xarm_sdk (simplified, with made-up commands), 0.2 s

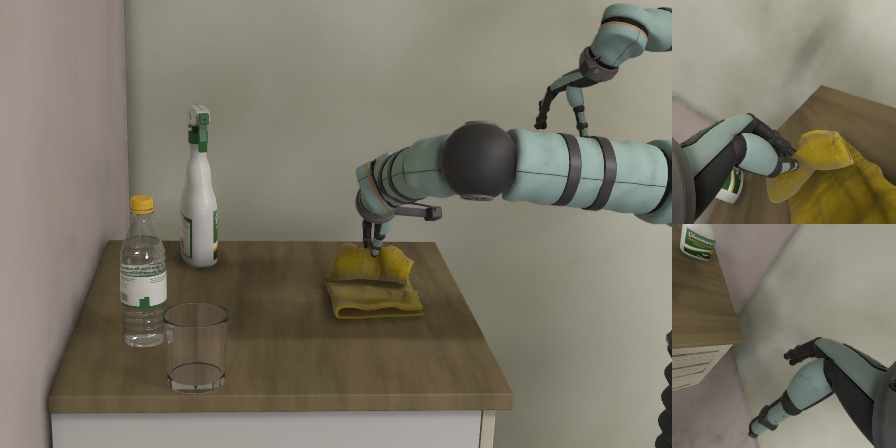R 503 12 246, 0 0 -100, 100 0 0, 81, tips 13 -10 103, 18 89 104, 3 90 105. L 556 364 80, 23 -13 -96, -84 47 -26, 1, tips 12 -32 105, 18 -45 106, 4 -46 106. Camera -690 1369 627, 76 -57 -30, -59 -81 3
right.set_servo_cartesian([502.6, 11.9, 246.1, -179.9, 0.1, 90.0])
right.set_gripper_position(850)
right.move_thumb(12.6, -10.3, 103.3)
right.move_index(17.8, 89.0, 104.3)
right.move_middle(3.4, 89.6, 105.3)
left.set_servo_cartesian([556.2, 363.8, 80.5, -164.7, -0.1, -118.9])
left.set_gripper_position(10)
left.move_thumb(12.0, -32.2, 105.0)
left.move_index(17.9, -45.5, 106.1)
left.move_middle(3.5, -46.0, 106.4)

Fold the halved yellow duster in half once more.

right.set_servo_cartesian([503.5, 11.6, 245.7, -179.9, 0.0, 90.0])
left.set_servo_cartesian([534.4, 374.9, 58.9, -164.9, -0.3, -119.0])
left.set_gripper_position(0)
left.move_thumb(16.9, -66.1, 86.5)
left.move_index(15.7, -22.3, 93.4)
left.move_middle(4.2, -32.0, 98.7)
